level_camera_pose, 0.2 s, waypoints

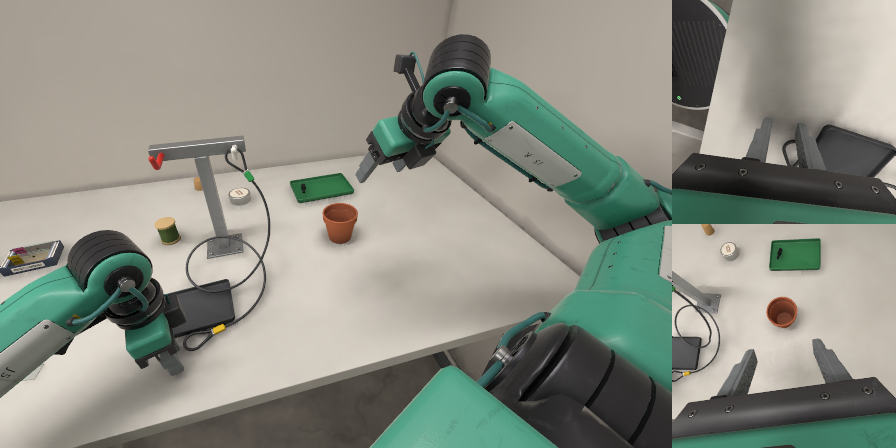R 79 261 510, -30 82 49, 86 0 51, 70. L -262 484 290, 5 100 3, -50 0 86, 30. Base. Head -42 37. Camera 499, 0 60 80, 100 0 0
R520565377470582549586500551070 L434621323505600503450500586030 B500500500 E500500

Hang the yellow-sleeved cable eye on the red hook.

L436622324
